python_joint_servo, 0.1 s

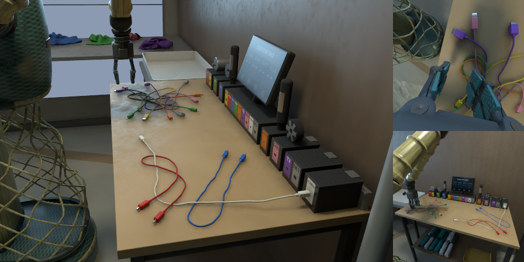R joints 130 12 47 132 -75 -42 1, 471 30 89, 0 -1 -100, 99 12 0, 48. Torso joints 660. Base. Camera 564 -1401 523, 13 89 -43, 99 -13 2
arm.servo_j([2.271, 0.201, 0.817, 2.304, -1.301, -0.741, 0.019])
arm.gripper.move(0.048)
torso.move(0.660)
base.move(0.000, 0.000, 0.000)

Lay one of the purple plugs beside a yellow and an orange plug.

arm.servo_j([2.228, 0.203, 0.875, 2.290, -1.323, -0.789, -0.316])
